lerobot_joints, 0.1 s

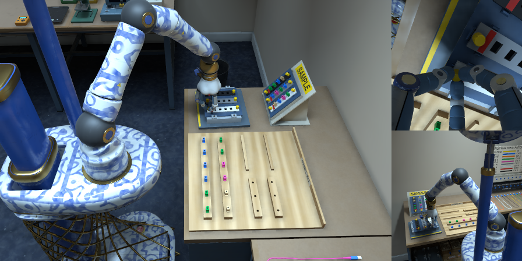R joints -56 37 -16 101 14 44 32, 405 327 66, 1 0 -100, 100 1 1, 7, tips 0 -12 146, 9 6 146, -9 6 146. Torso joints 536. Base. Camera 349 -694 962, 0 70 -71, 100 -1 -1
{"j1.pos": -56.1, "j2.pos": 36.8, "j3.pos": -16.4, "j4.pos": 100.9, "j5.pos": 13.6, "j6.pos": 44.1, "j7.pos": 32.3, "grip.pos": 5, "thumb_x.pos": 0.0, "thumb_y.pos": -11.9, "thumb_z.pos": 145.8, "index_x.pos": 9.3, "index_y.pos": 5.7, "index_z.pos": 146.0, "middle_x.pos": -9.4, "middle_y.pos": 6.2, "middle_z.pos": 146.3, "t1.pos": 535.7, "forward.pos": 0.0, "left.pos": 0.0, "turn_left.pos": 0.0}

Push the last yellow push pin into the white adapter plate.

{"j1.pos": -55.8, "j2.pos": 37.6, "j3.pos": -16.1, "j4.pos": 101.2, "j5.pos": 13.9, "j6.pos": 43.1, "j7.pos": 32.1, "grip.pos": 0, "thumb_x.pos": 1.0, "thumb_y.pos": 0.2, "thumb_z.pos": 139.3, "index_x.pos": -4.7, "index_y.pos": -0.8, "index_z.pos": 137.4, "middle_x.pos": 7.1, "middle_y.pos": -4.3, "middle_z.pos": 134.8, "t1.pos": 535.3, "forward.pos": 0.1, "left.pos": -0.2, "turn_left.pos": 0.0}
